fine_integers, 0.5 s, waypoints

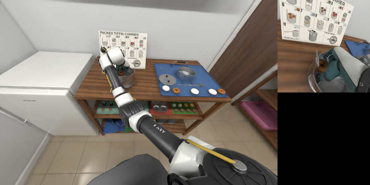R 727 -184 86, 20 17 -97, 64 -77 0, 41, tips 15 7 125, 15 83 125, 6 44 67, -10 42 59, -22 41 54. Base. Head -25 40. Camera 137 -38 507, 60 -32 -74, -42 -91 6
72746,-18357,8627,-28478,-10220,-3761,4088,1536,740,12459,1485,8304,12536,629,4353,6675,-1030,4162,5931,-2167,4100,5370,0,0,0,-4388,6987

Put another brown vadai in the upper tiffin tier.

71745,-20988,19177,-28494,-10221,-3777,4168,1486,788,12460,1485,8499,12536,628,4345,7332,-1020,3997,6393,-2070,3894,5793,5,10,-2,-4393,6988
